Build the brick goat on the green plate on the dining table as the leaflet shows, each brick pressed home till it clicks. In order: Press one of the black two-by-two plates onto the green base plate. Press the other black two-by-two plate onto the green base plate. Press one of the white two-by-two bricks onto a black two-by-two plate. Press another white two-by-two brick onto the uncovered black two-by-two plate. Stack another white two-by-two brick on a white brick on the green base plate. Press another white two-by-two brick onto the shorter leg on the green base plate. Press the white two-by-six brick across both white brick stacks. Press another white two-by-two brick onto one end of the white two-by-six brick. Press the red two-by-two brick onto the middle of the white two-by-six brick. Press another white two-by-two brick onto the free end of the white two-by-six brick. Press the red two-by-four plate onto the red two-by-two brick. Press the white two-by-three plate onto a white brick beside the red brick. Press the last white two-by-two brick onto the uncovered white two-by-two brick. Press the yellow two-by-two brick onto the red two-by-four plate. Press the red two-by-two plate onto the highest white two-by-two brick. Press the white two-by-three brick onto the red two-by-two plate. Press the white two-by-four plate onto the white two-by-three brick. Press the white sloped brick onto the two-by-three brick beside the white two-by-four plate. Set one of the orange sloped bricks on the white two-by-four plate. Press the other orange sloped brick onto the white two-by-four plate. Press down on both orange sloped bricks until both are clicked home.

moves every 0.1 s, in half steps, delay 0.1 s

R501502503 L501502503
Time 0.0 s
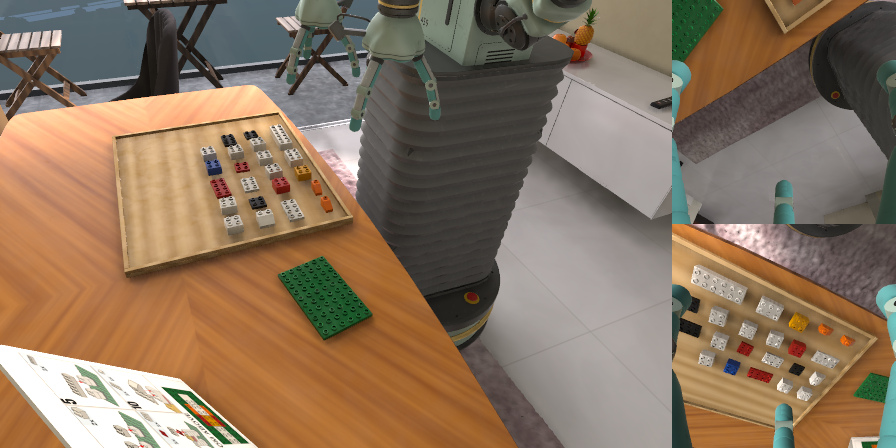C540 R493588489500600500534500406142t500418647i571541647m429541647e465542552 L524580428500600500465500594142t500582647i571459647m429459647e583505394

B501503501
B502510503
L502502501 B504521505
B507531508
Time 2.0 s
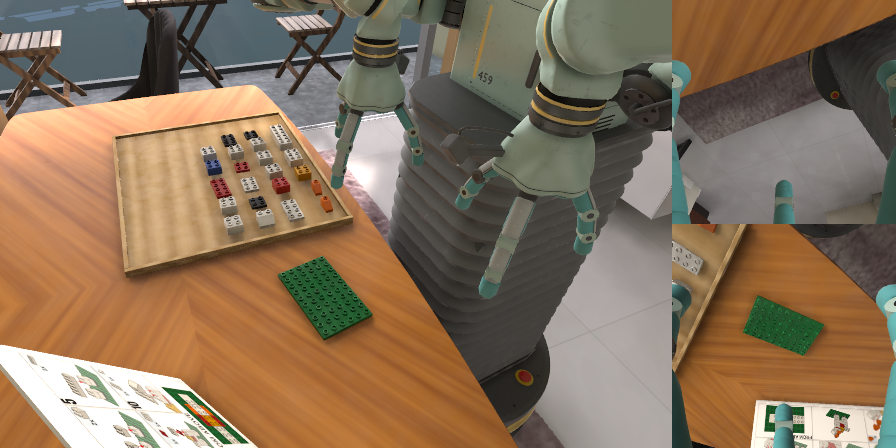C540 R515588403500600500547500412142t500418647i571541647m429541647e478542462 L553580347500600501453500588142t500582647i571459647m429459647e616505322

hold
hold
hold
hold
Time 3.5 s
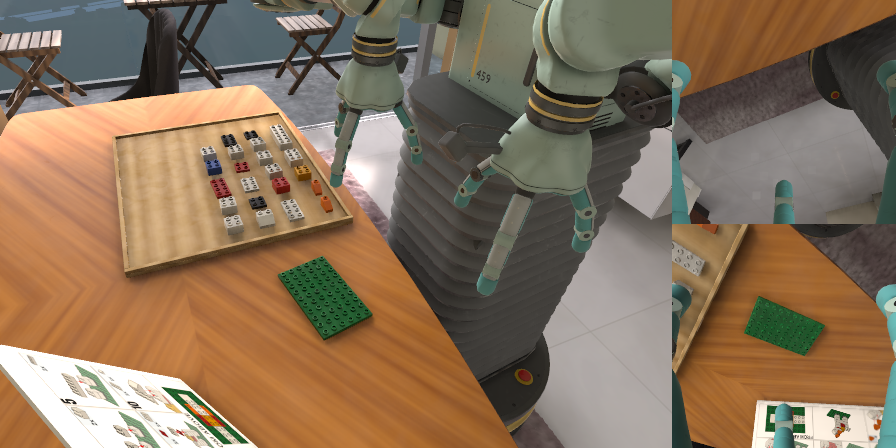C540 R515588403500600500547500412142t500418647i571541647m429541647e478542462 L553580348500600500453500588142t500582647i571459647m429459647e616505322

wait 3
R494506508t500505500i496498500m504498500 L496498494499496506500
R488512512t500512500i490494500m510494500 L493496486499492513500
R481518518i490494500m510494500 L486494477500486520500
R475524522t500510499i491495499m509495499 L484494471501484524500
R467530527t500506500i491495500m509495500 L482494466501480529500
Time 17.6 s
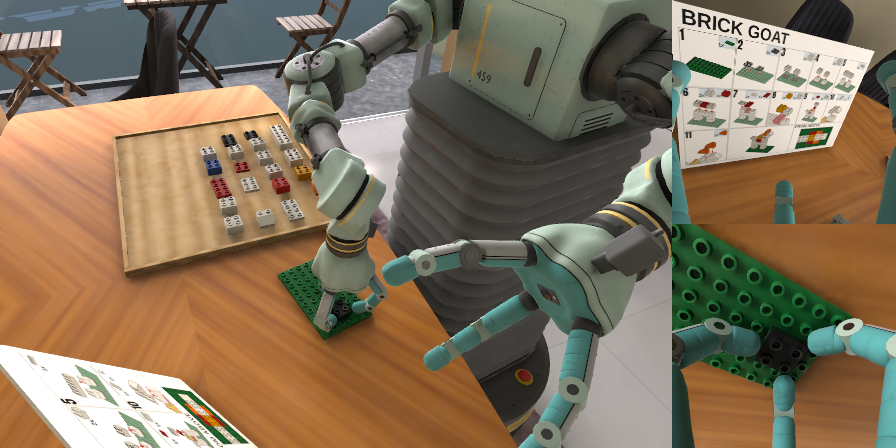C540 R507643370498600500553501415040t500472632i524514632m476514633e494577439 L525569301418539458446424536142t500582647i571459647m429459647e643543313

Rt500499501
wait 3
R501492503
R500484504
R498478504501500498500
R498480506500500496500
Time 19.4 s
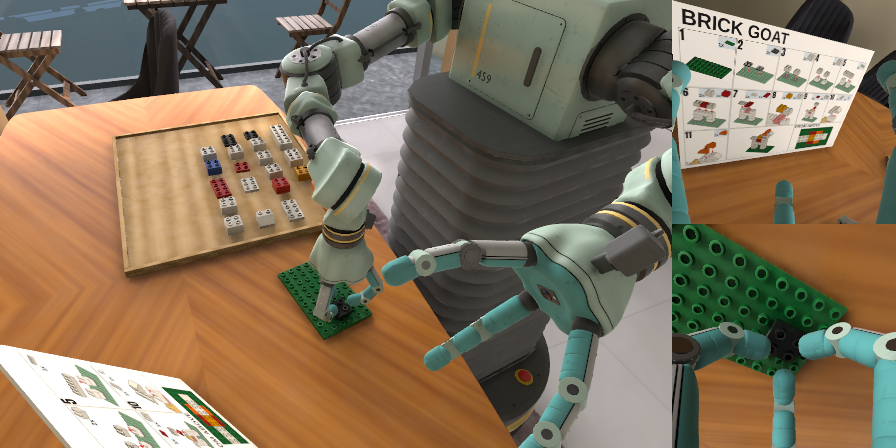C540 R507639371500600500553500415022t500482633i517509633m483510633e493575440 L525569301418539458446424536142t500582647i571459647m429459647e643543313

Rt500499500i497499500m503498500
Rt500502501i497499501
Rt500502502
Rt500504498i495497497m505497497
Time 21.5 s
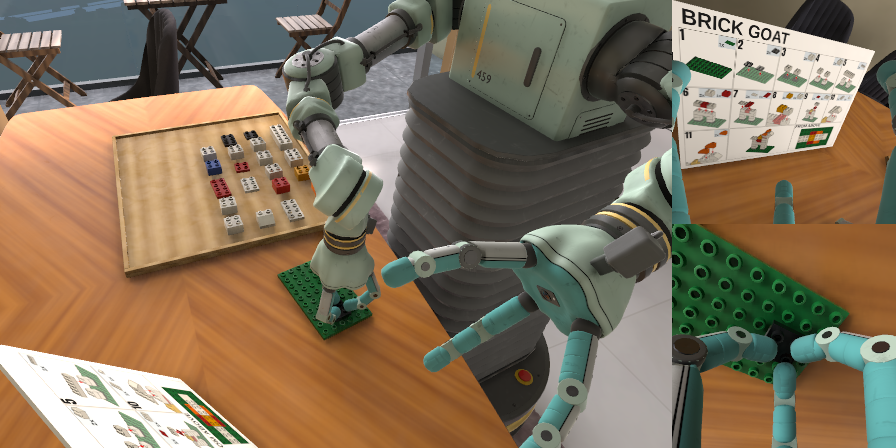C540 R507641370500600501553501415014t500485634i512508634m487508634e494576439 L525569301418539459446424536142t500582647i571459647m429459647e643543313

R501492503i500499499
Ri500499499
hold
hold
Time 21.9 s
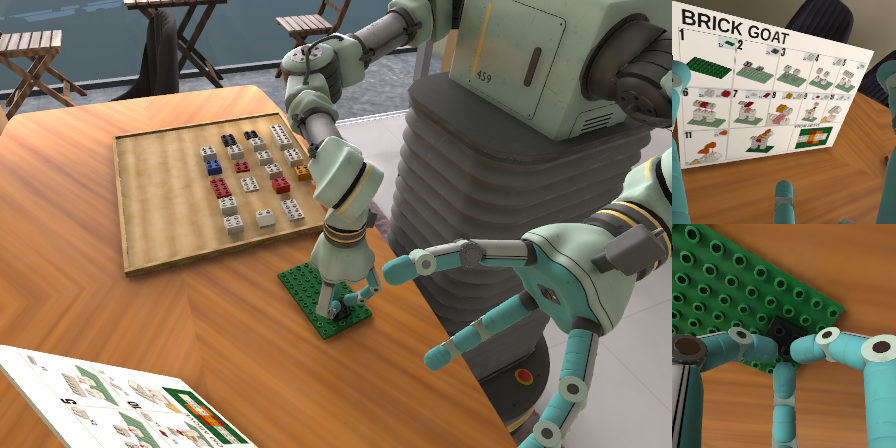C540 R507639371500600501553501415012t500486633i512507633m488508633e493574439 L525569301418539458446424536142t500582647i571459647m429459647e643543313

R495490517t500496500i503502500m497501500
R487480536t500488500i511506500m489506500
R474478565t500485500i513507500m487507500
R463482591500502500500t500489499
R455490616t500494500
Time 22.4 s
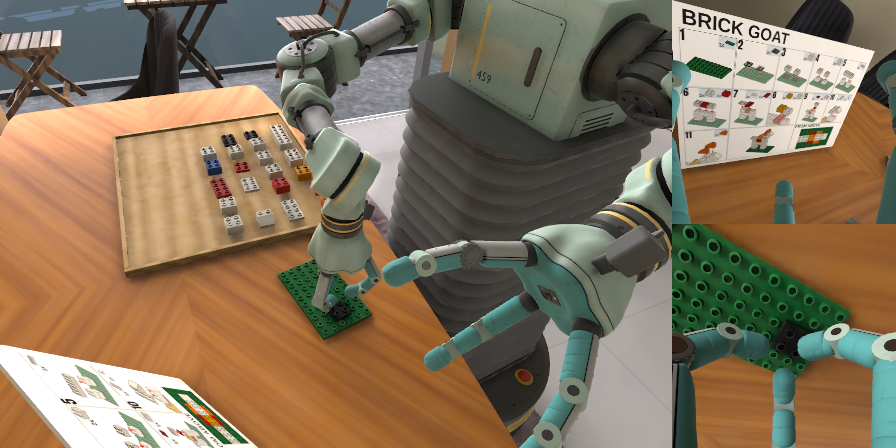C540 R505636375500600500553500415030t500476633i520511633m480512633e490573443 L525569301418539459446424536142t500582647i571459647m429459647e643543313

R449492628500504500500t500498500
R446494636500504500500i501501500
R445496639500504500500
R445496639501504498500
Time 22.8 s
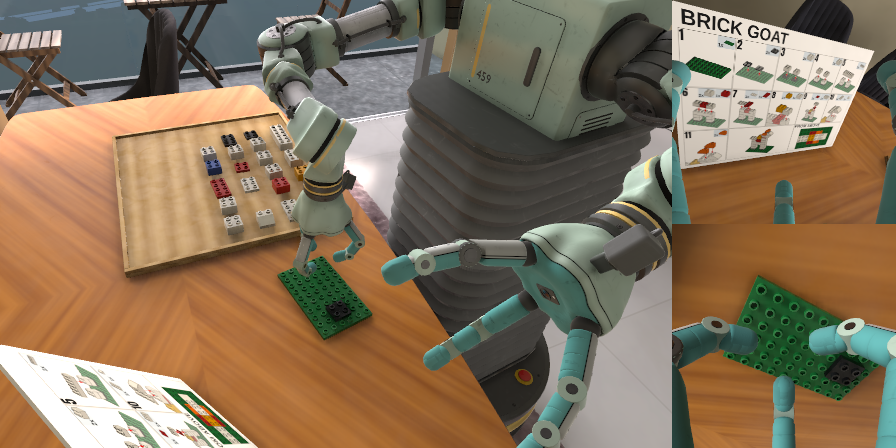C540 R497634394499600500552500414043t500470633i525514633m475515633e479572462 L525569301418539459446424536142t500582647i571459647m429459647e643543314

R446496640501506498500
R446496640
R446496640500506500500
R445496639
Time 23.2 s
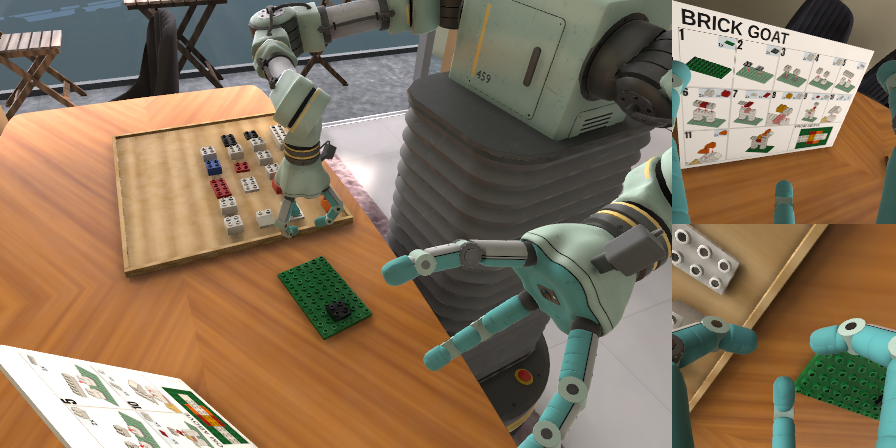C540 R488633416500600500550500413043t500470633i526515633m475515633e473571484 L525569301418539459446424536142t500582647i571459647m429459647e643544314

R445496639500506500500
R445496639
R445496639503506499500
R445496639503506499500
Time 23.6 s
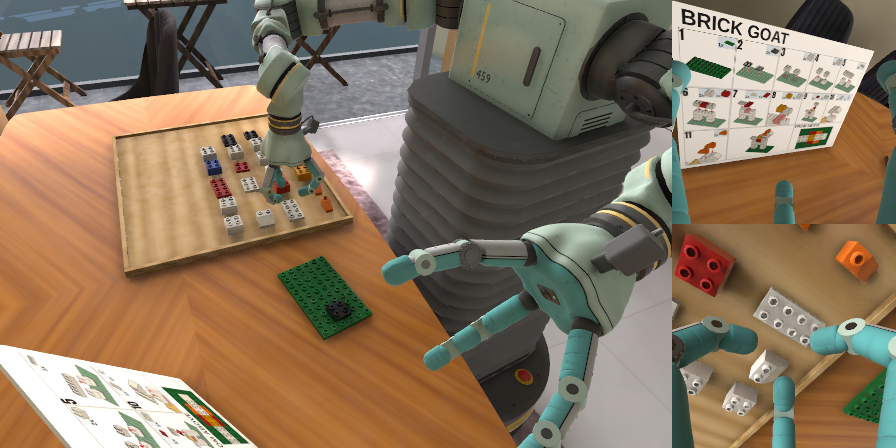C540 R479633438500600499547499412043t500470633i526515633m475515633e473569508 L525569301418539459446424536142t500582647i571459647m429459647e643544314

R445496639500506500500
R445496639500506500500
R446496640
R445496639500504500500
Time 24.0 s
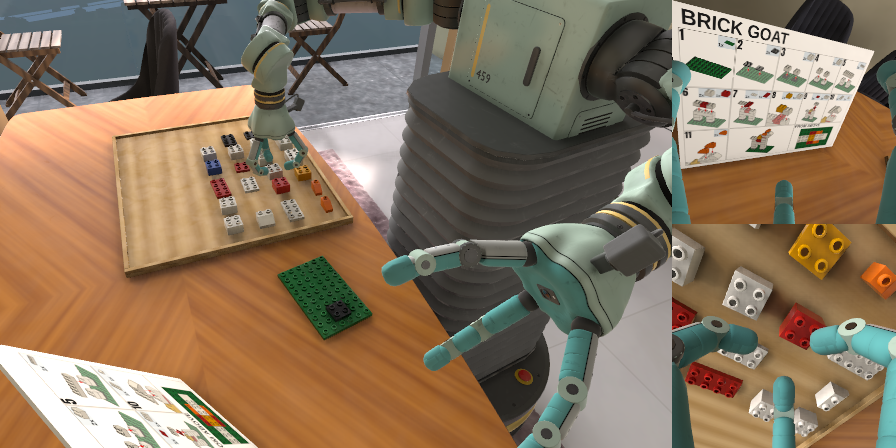C540 R470632460500600500544500410043t500470633i526515633m475515633e479566530 L525569301418539459446424536142t500582647i571459647m429459647e643544314

R445496639500506500500
R445496639
R445496638
R447498634502504501500
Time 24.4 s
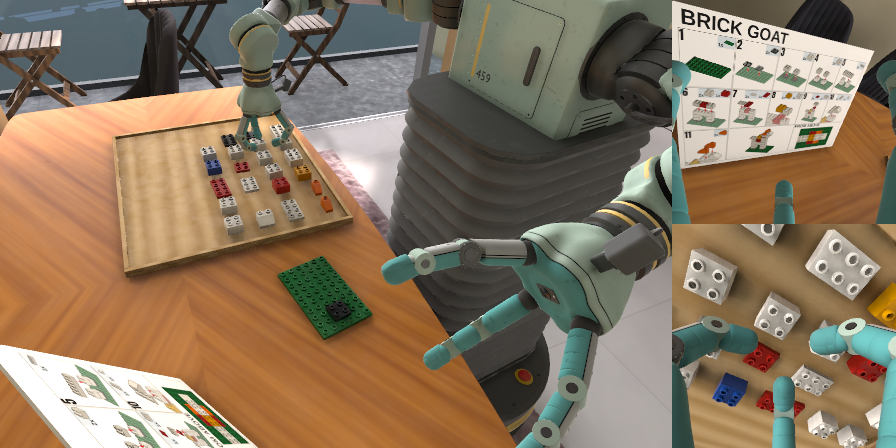C540 R461631482500600499542499409043t500470633i526515633m475515633e487562547 L525569301418539458446424536142t500582647i571459647m429459647e643544314

R450500627
R457504610
R465508592500502500500
R476516566
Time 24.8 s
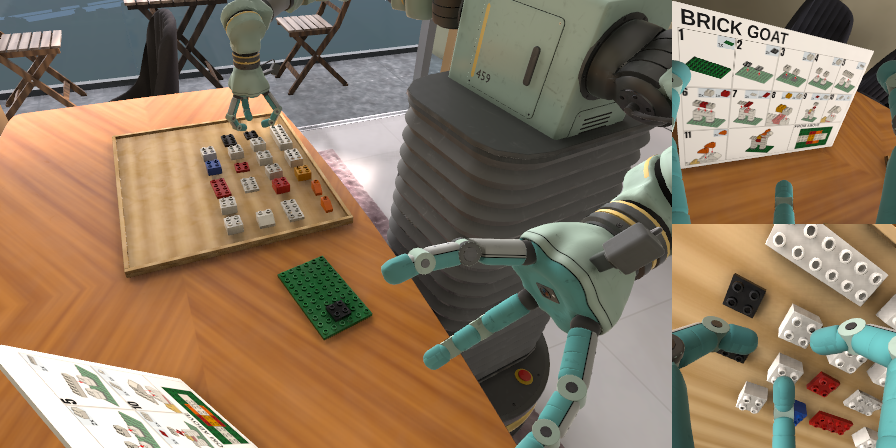C540 R453630502501600500540500408043t500470633i526515633m475515633e495560557 L525569301418539458446424536142t500582647i571459647m429459647e643544314

R484520543
R492518523e501492503
R498512510e500496500
Re498492499
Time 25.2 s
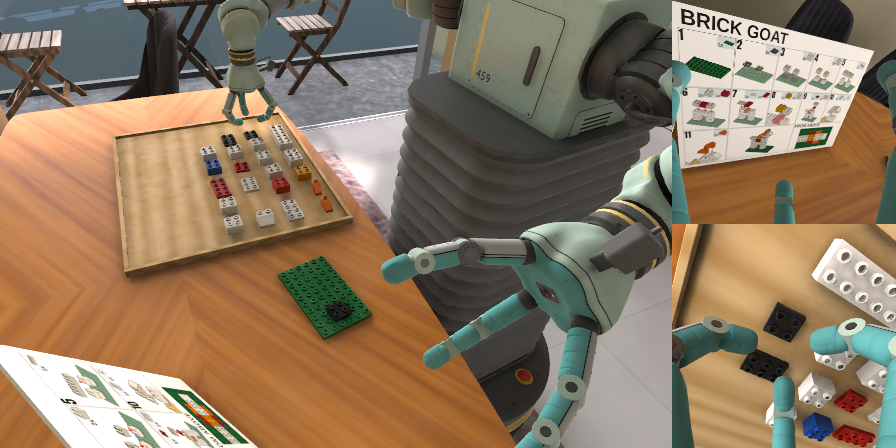C540 R449633511501600500540499408043t500470633i526515633m475515633e498560560 L525569301418539458446424536142t500582647i571459647m429459647e643544314

hold
hold
hold
hold
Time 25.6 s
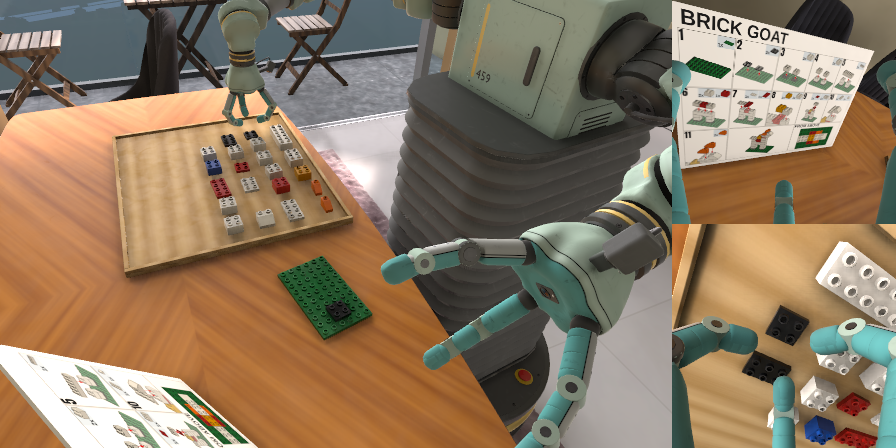C540 R449633511500600500540500408043t500470633i526515633m475515633e498559560 L525569301418539458446424536142t500582647i571459647m429459647e643544314

R502498501500476500500
R502496501500452500500
R502494501500432500500
R503496499500424500500
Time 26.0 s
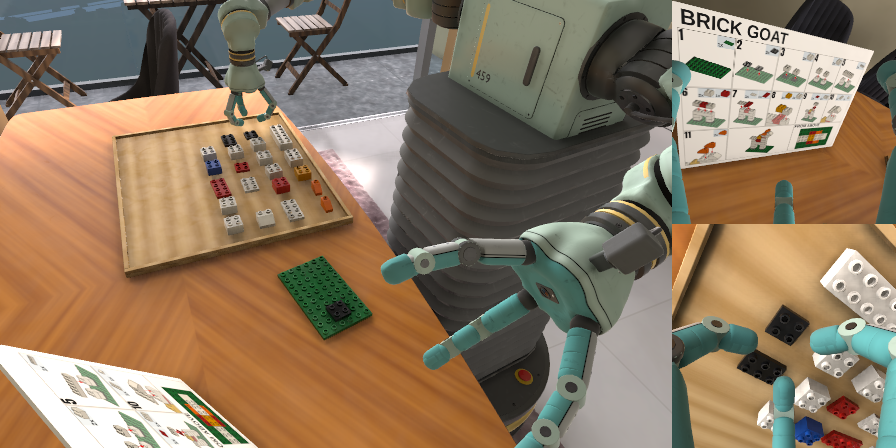C540 R449633511501600500553500415043t500470633i526515633m475515633e498559560 L525569301418539458446424536142t500582647i571459647m429459647e643544314

R503496499500422500500
R503496499499422502500
R504496502499422502500
R504496502499422502500
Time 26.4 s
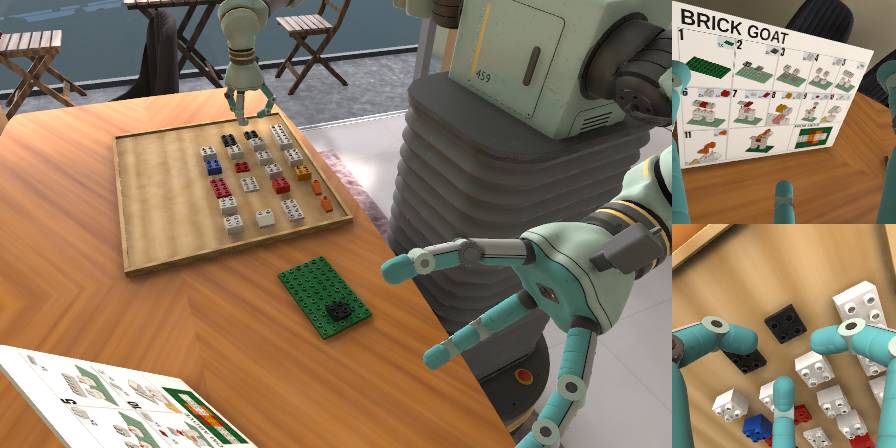C540 R449632511500600500583500445043t500470633i526515633m475515633e498558560 L525569301418539458446424536142t500582647i571459647m429459647e643544314

R504496502500422500500
R502498501502422501500
R503498499502420501500
R504498500500420500500
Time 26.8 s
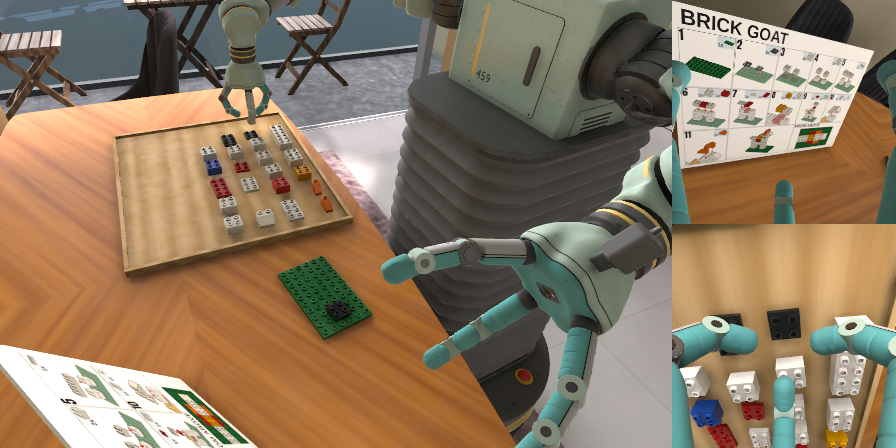C540 R450631511500600500599500485043t500470633i526515633m475515633e498558560 L525569301418539458446424536142t500582647i571459647m429459647e643544314

R504498500500420500500
R504502500500424500500
R504510500500440500500
R504518502500458500500
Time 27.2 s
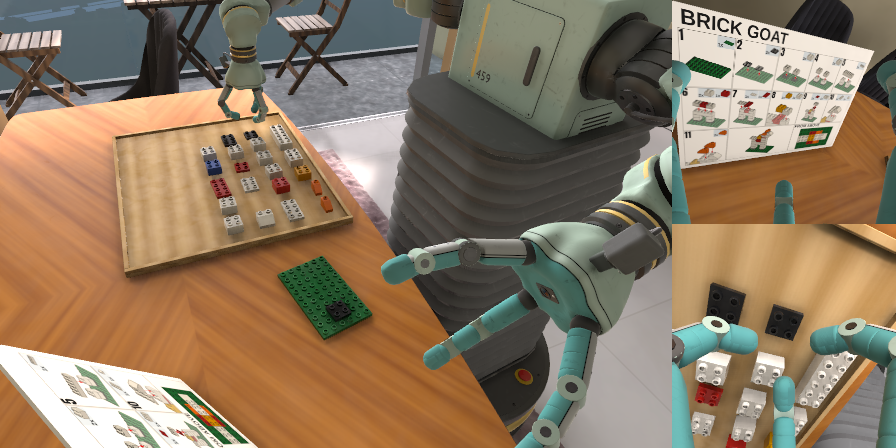C540 R450631511500600500596500528043t500470633i526515633m475515633e498557560 L525569301418539458446424536142t500582647i571459647m429459647e643544314

R504516502500476500500
hold
hold
hold
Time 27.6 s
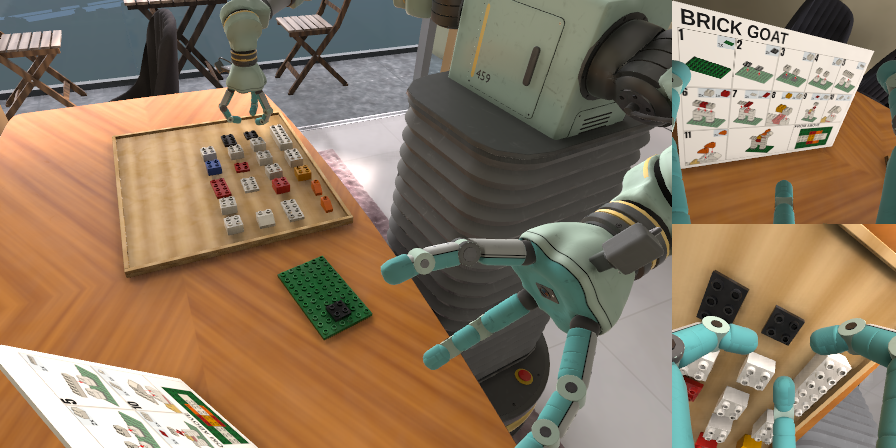C540 R450633511500600500591500542043t500470633i526515633m475515633e498558560 L525569301418539458446424536142t500582647i571459647m429459647e643544314

hold
hold
hold
R501502498
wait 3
R502518501
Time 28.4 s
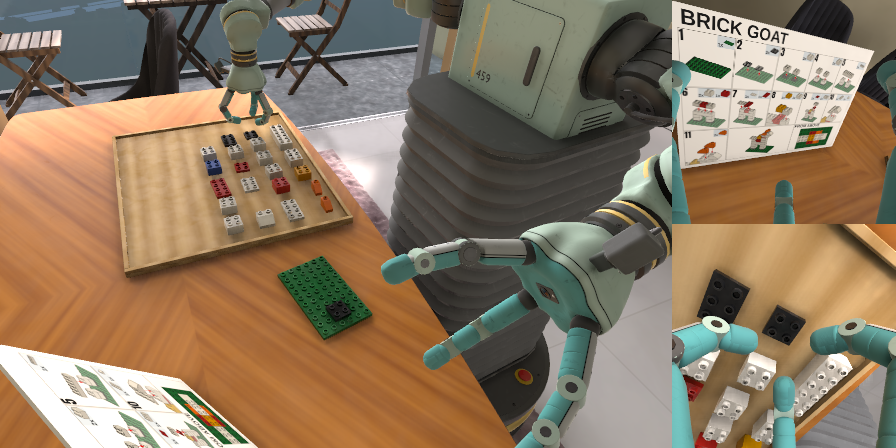C540 R450633511500600500591500542043t500470633i526515633m475515633e498558560 L525569301418539458446424536142t500582647i571459647m429459647e643544314

R502536501498500499500
R502550501
R502554501
R502546501
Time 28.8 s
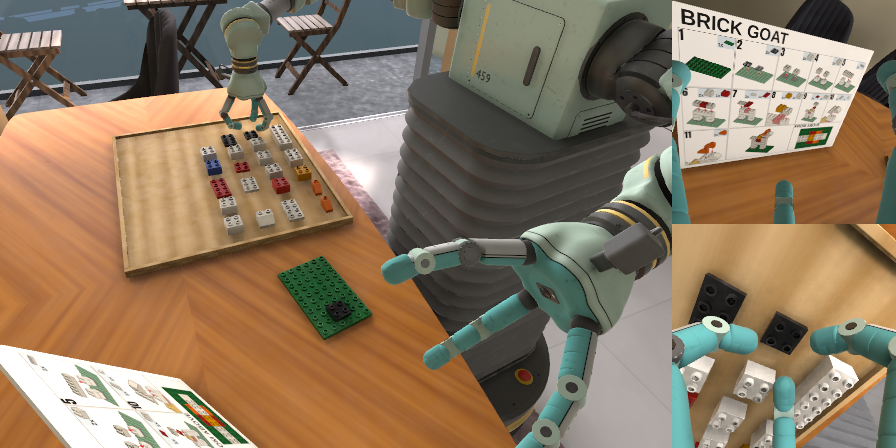C540 R450637511500600500591500542043t500470633i526515633m475515633e497559559 L525569301418539458446424536142t500582647i571459647m429459647e643544314

R502536501
hold
hold
hold
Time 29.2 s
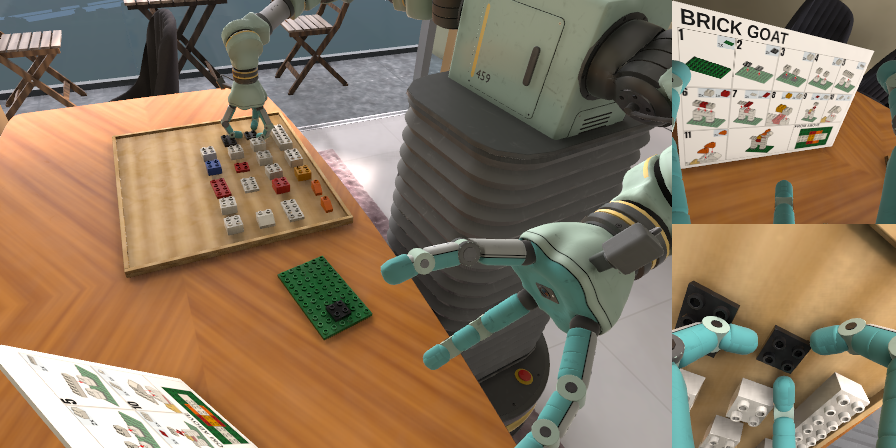C540 R450643511500600500591500542043t500470633i526515633m475515633e497561558 L525569301418539458446424536142t500582647i571459647m429459647e643544314

hold
Rt500506500i496498500m504498500
R502504501i496497500m505497500
Ri496497500
Rt500504500i496497500m505497500
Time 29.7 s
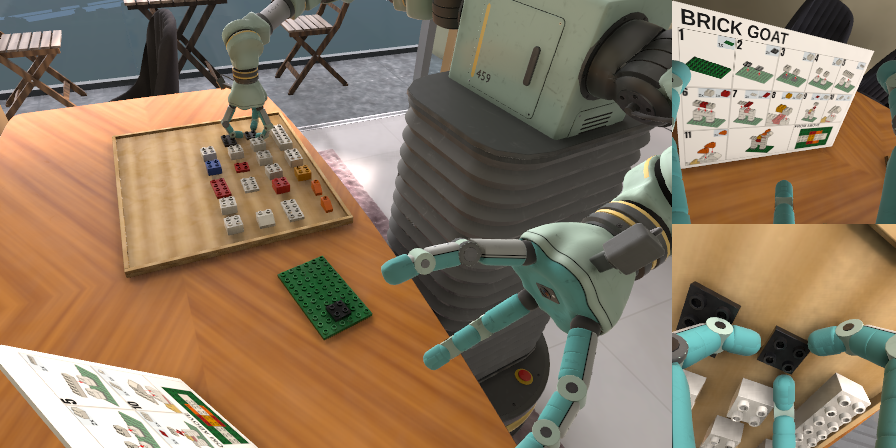C540 R450643511500600499591500542037t500474633i523514633m477513633e497561558 L525569301418539458446424536142t500582647i571459647m429459647e643544314

Rt500503500i499500500m501500500
Rt500503500m501500499
Rt500498500i498500499m502499499
Rt500500498i495498497m505497497
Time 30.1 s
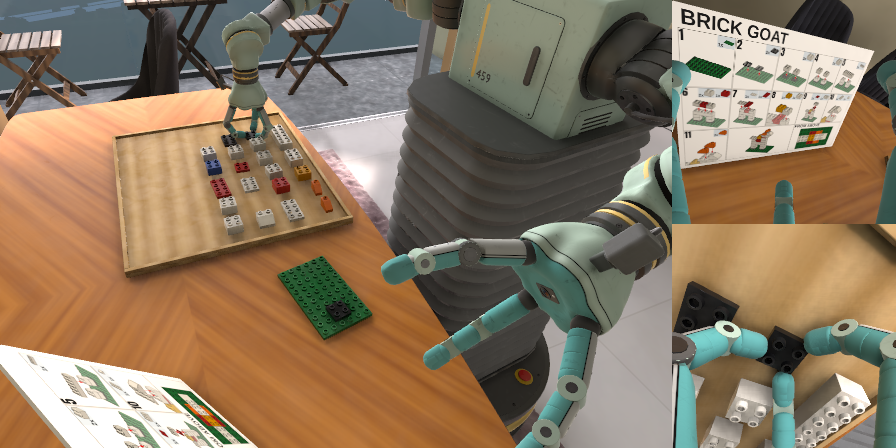C540 R450644511500600500591500542032t500478633i523512633m478512634e497561558 L525569301418539458446424536142t500582647i571459647m429459647e643544314

Rt500502498i492496496m508496496
Rt500504498i491496496m509496496
Rt500504498m509496495
Ri491496495
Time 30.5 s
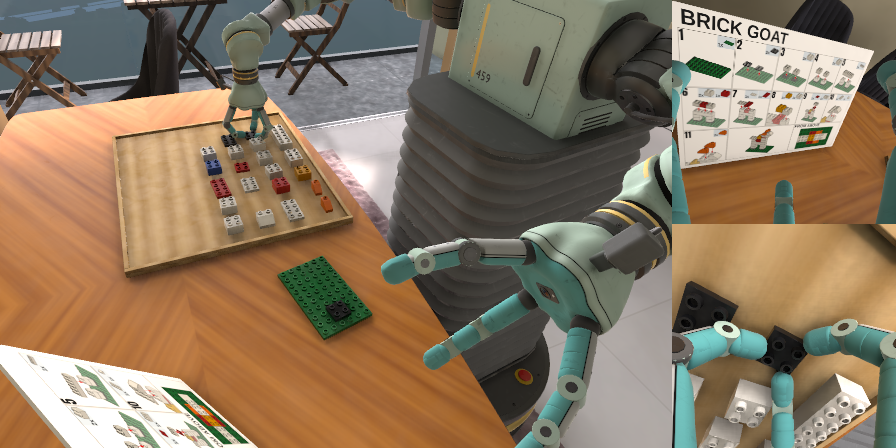C540 R450644511500600500591500542032t500477632i523511633m478511633e497561558 L525569301418539458446424536142t500582647i571459647m429459647e643544314

Ri490496495m510496495
hold
hold
R502484501e501488503
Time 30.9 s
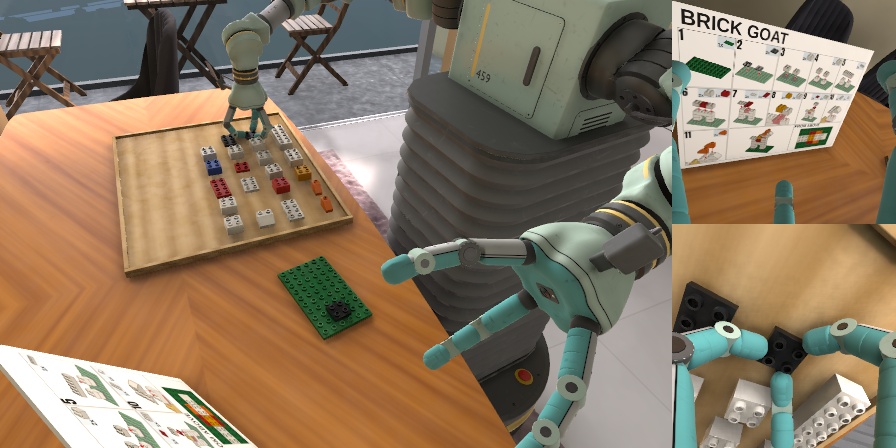C540 R450644511500600500591500542031t500478632i522511633m479510633e497561558 L525569301418539458446424536142t500582647i571459647m429459647e643544314

R503466497e499480502
R509446478500504500500
R520440454500508500500
R532452420500518500500
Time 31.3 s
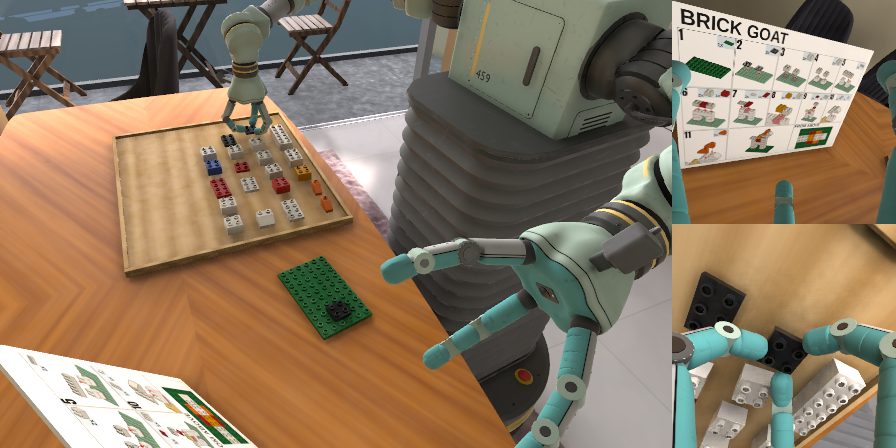C540 R450639510500600500591500541031t500478632i522511633m479510633e497559559 L525569301418539458446424536142t500582647i571459647m429459647e643544314

R542470392500524500500
R548488373500532500500
R553496366500536500500
R553500366500542500500
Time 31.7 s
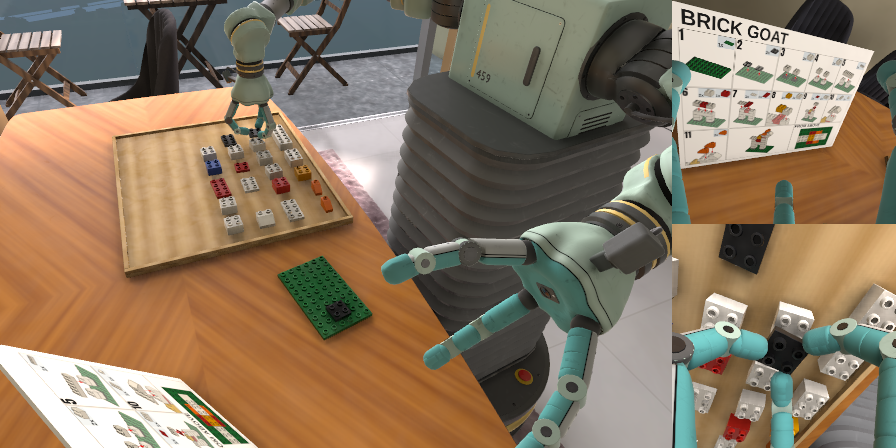C540 R456633495500600500595500531031t500478632i522511633m479510633e492559554 L525569301418539458446424536142t500582647i571459647m429459647e643544314

R553500366500544500500
R554502364499548497500
R554502364499550497500
R554502364498552499500e449516385
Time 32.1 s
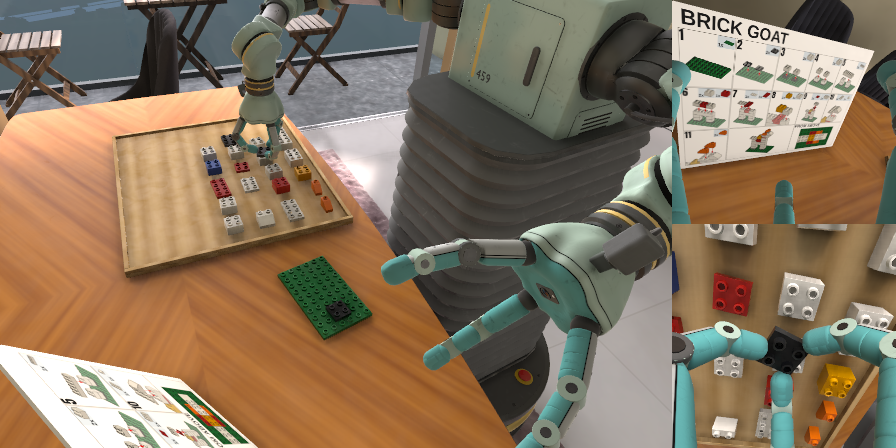C540 R465633471500600500600500504031t500478632i522511633m479510633e483562540 L525569301418539458446424536142t500582647i571459647m429459647e643544314

R553502366500552500500e454518378
R553502366500552500500
R553500366500554500500
R553500366498554499500
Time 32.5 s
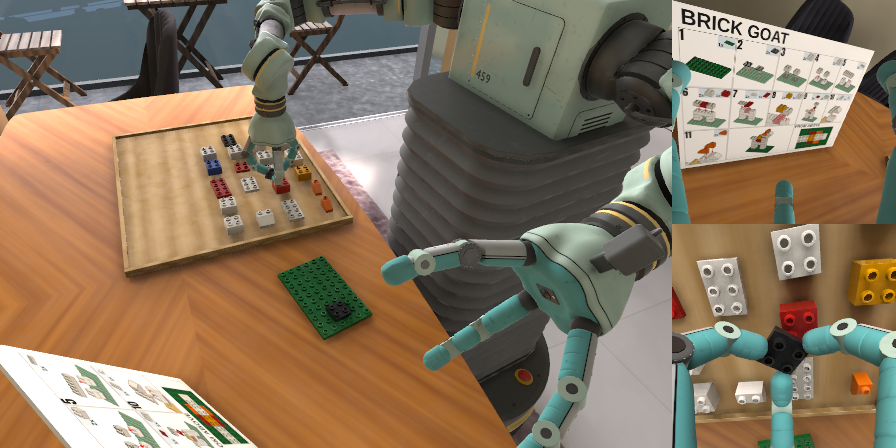C540 R473633449501600500597499475031t500478632i522511633m479510633e476566522 L525569301418539458446424536142t500582647i571459647m429459647e643544314

R553500366498554499500
R553502366498552499500i489498495m510498495
R553502366498550499500
R553504366498548499500
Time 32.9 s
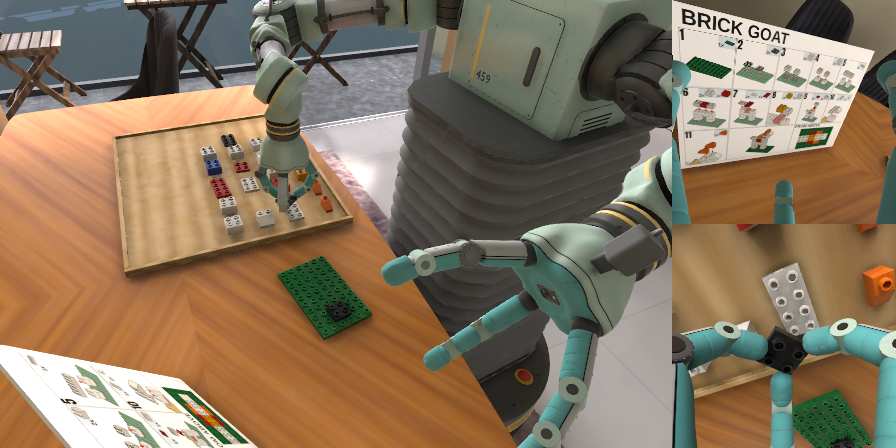C540 R482633427501600500585499448031t500478632i522511633m479510633e473571500 L525569301418539458446424536142t500582647i571459647m429459647e643544314

R553504366497546501500
R553508366500544500500
R551512370500540500500
R548516377500534500500
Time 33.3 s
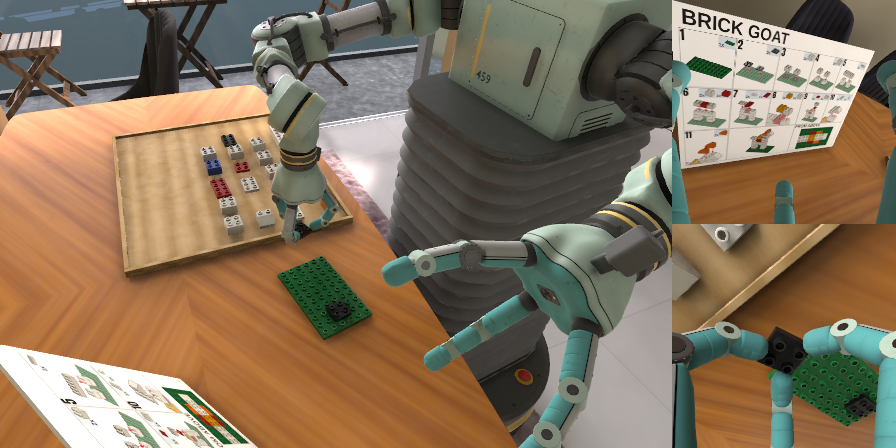C540 R490634405501600499569499428031t500478631i522511633m478510633e475575478 L525569301418539458446424536142t500582647i571459647m429459647e643544314

R545520391497528501500t500502499
R536526411497520501500m511498495
R528534434497514501500
R517534460
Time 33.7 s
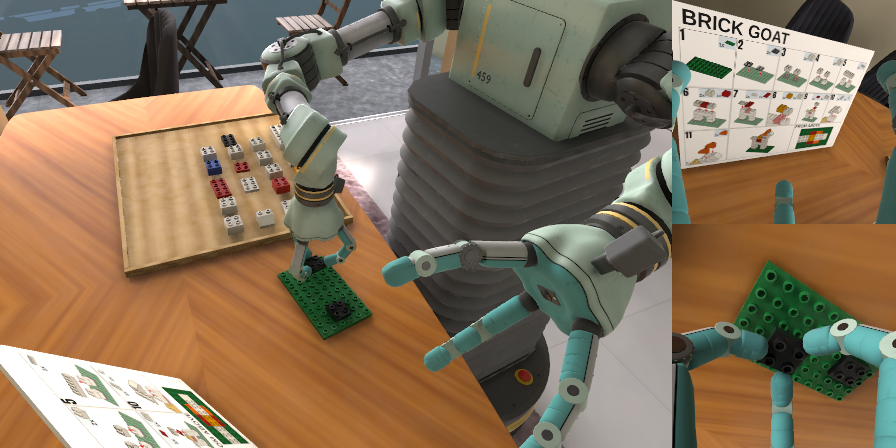C540 R497637388501600499558499418031t500478631i522511633m478510633e482578459 L525569301418539458446424536142t500582647i571459647m429459647e643544314

R509532480
R503520493
R503512499
hold
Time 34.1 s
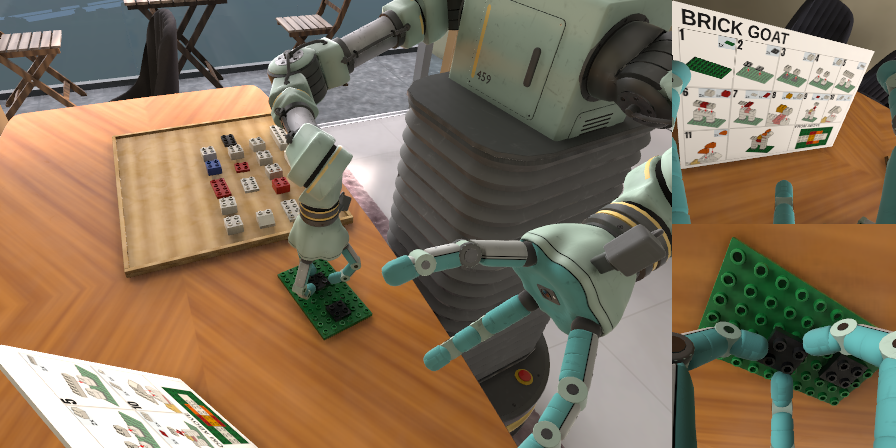C540 R498641383501600499556499417031t500478631i522511633m479510633e486582454 L525569301418539458446424536142t500582647i571459647m429459647e643544314

R501502503
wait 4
R500500504
hold
hold
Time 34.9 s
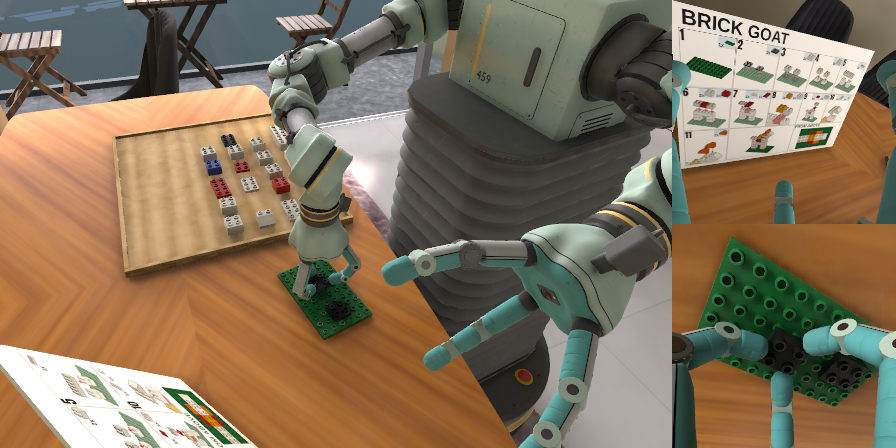C540 R498641384501600498556498417031t500478631i522511633m479510633e486582454 L525569301418539458446424536142t500582647i571459647m429459647e643544314

hold
R501506503t500502500
R502512505499500497500
R502514505
R500510504
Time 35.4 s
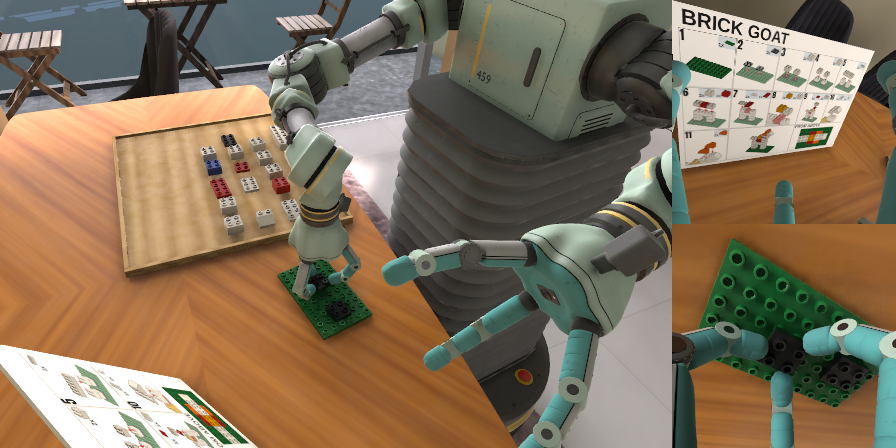C540 R498642384501600498556498417031t500478632i522511633m479510633e486582454 L525569301418539458446424536142t500582647i571459647m429459647e643544314

R498506504
R498506506
R500504504
R504504506
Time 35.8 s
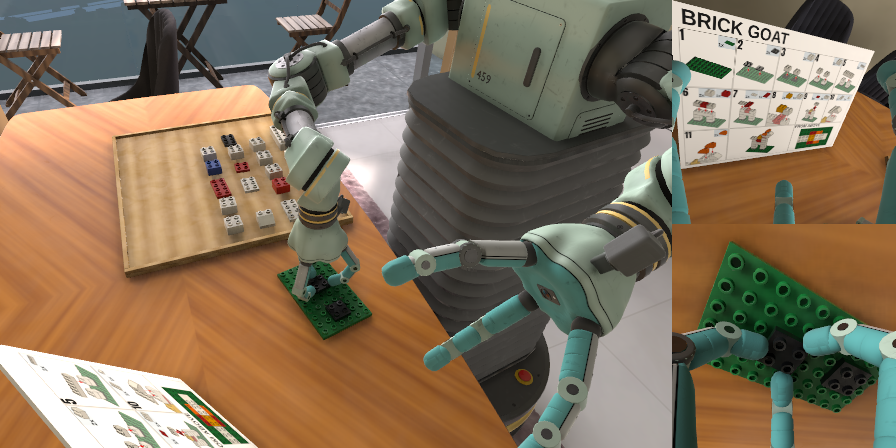C540 R498643384502600498556497417031t500478632i522511633m479511633e486583455 L525569301418539458446424536142t500582647i571459647m429459647e643544314

R503504503
hold
Rt500501499
R500502500
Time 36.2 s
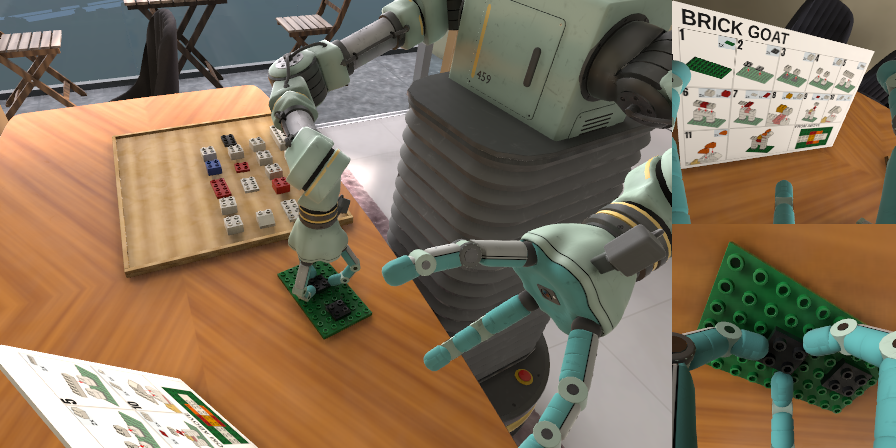C540 R498643384502600498556497417031t500478632i522511633m478511633e486583455 L525569301418539458446424536142t500582647i571459647m429459647e643544314

hold
hold
Rm511499495
hold
R501500503
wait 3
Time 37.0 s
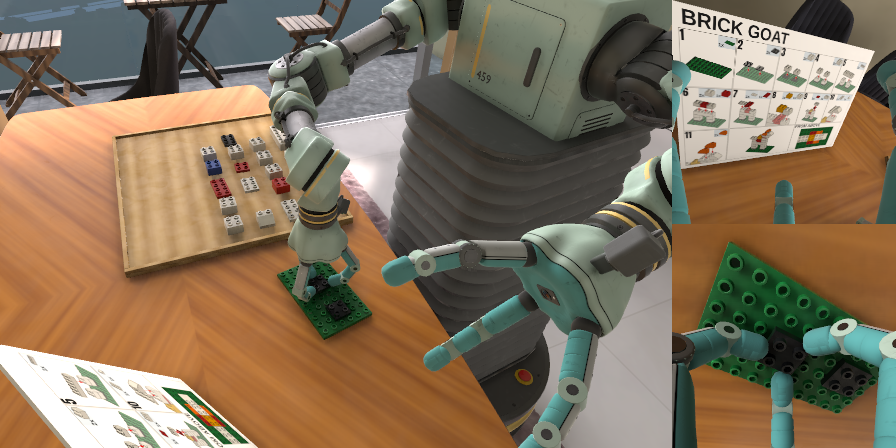C540 R498643384502600498556498417031t500478632i522511633m479511633e486583455 L525569301418539458446424536142t500582647i571459647m429459647e643544314

Rt500501500i494499498m506499498
R501502503t500499500i499500500m501500500
Rt500498500i501501500m499501500
Rt500497500i503502500m497502500
Rt500496500i504502500m496502500
Rt500495500i503502500m496503500
hold
Ri500501499m499502499
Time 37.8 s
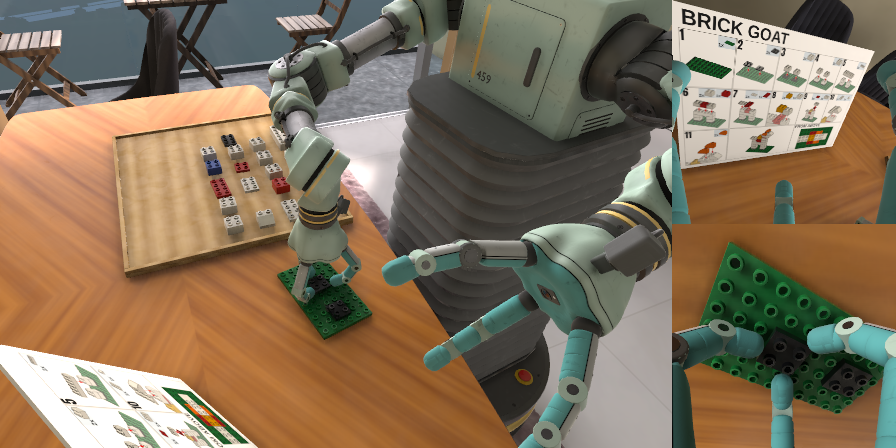C540 R498643384502600498556498417039t500474632i526513633m475513633e486583455 L525569301418539458446424536142t500582647i571459647m429459647e643544314

Rm500501499
Rt500499501
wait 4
R501496503
R501488503
R501482503501500503500
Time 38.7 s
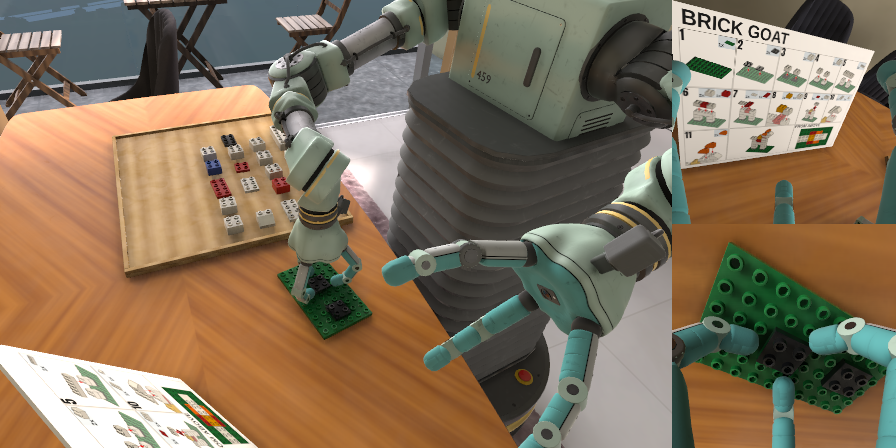C540 R498643384502600498556498417042t500471633i526514632m474514632e486583455 L525569301418539458446424536142t500582647i571459647m429459647e643544314

R500478500503500503500
R502482501505500504500
R502488501504500502500
R501496503
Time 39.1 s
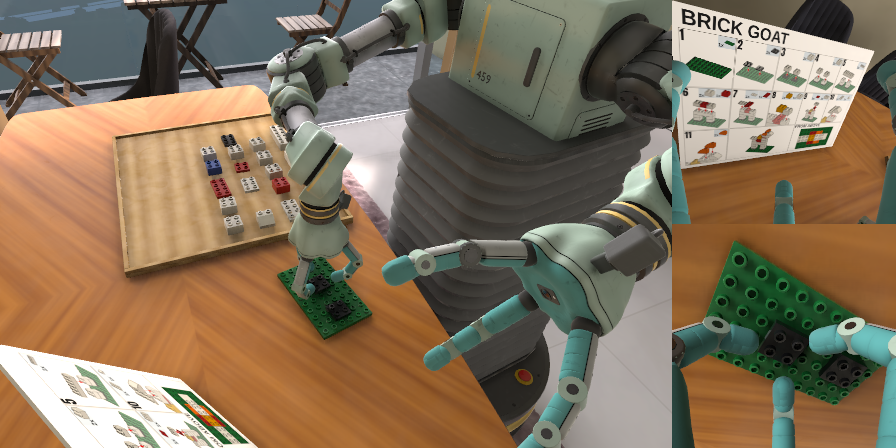C540 R498640384500600499556499417042t500471633i526514632m474514632e485581454 L525569301418539458446424536142t500582647i571459647m429459647e643544314

hold
hold
Rt500509500i493497500m507496500
Rt500513500i490495500m510494500
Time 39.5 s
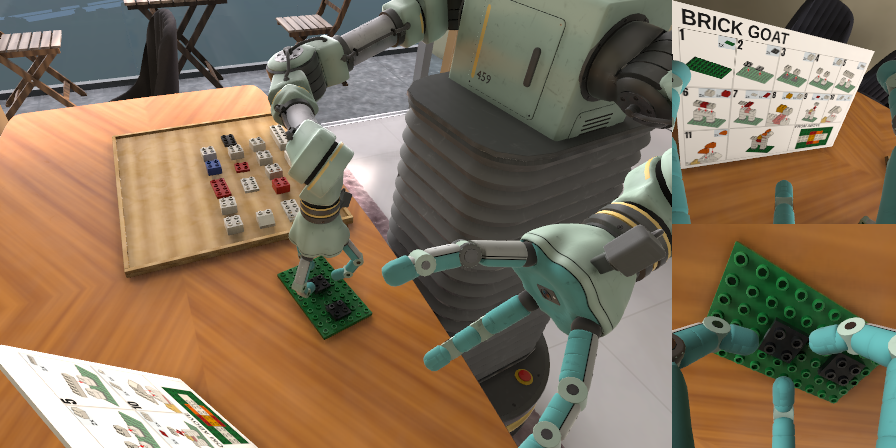C540 R498639384500600500556500417042t500471633i525514632m475514632e485580453 L525569301418539458446424536142t500582647i571459647m429459647e643544314

Ri490495500m510494500
Rt500503500i495497500m505498500
Rt500502497i493496496m507496496
Rt500499500i498499500m503499500
